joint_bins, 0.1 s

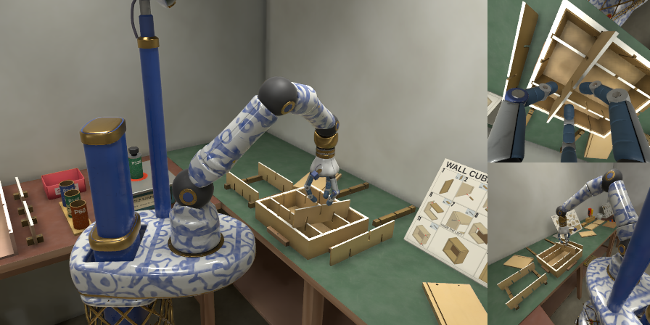R joints 8 37 52 103 -37 58 -63, 454 224 149, 1 -4 -100, -53 85 -4, 39, tips 0 -28 147, 23 14 146, -23 14 145. Torso joints 537. Base. Camera 216 -1082 838, -2 92 -40, 100 1 -1

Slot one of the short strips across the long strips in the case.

132 125 129 131 129 127 126 131 128 123 128 132 130 128 125 130 128 128 128 128 128
